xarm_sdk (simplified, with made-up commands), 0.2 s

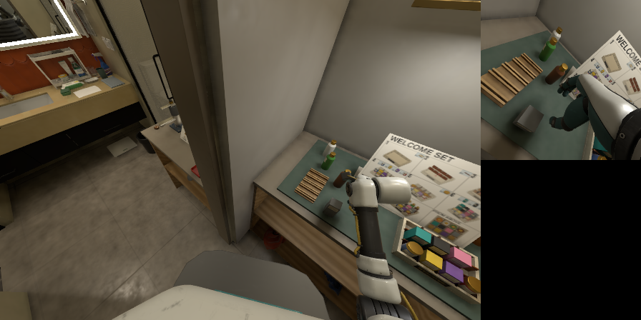R 478 -365 135, 0 0 -100, 94 -33 0, 56, tips 15 11 124, 23 82 125, 6 82 125, -10 40 66, -21 39 60. Base. Camera 69 10 718, 65 13 -75, 20 -98 0
arm.set_servo_cartesian([478.1, -365.0, 135.2, 180.0, -0.2, 70.7])
arm.set_gripper_position(496)
arm.move_thumb(14.6, 11.3, 124.4)
arm.move_index(23.4, 82.3, 125.5)
arm.move_middle(6.3, 82.4, 125.5)
arm.move_ring(-9.6, 39.8, 65.6)
arm.move_little(-21.3, 38.7, 59.7)
base.move(0.0, 0.0, 0.0)

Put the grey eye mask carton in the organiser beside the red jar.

arm.set_servo_cartesian([457.9, -334.3, 127.7, 180.0, -0.2, 65.7])
arm.set_gripper_position(501)
arm.move_thumb(14.7, 11.4, 124.4)
arm.move_index(23.4, 82.3, 124.8)
arm.move_middle(6.2, 83.4, 124.8)
arm.move_ring(-9.7, 39.7, 65.6)
arm.move_little(-21.1, 38.7, 59.8)
